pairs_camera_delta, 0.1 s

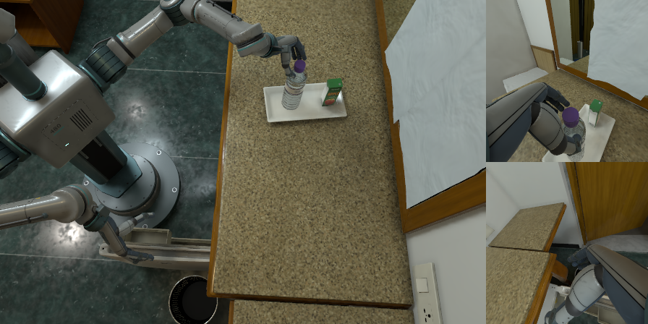R -249 201 901, 75 0 66, -2 100 3, 93, tips 15 -10 122, 21 103 119, 4 105 123, -13 105 119, -28 101 98. L 165 -292 1019, 46 53 71, -44 83 -34, 57, tips 15 -12 122, 21 -84 123, 3 -83 123, -13 -84 120, -27 -85 106. Camera 1821, 0 -37 -93

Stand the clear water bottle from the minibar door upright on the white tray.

R: position x=+0 y=+0 z=+0 | L: position x=-16 y=-19 z=-25 grip=+11 thumb thumb_x=+0 thumb_y=+6 thumb_z=+0 index index_x=+0 index_y=-4 index_z=+0 middle middle_x=+0 middle_y=-6 middle_z=+0 ring ring_x=+0 ring_y=-5 ring_z=-1 little little_x=+0 little_y=-5 little_z=-1
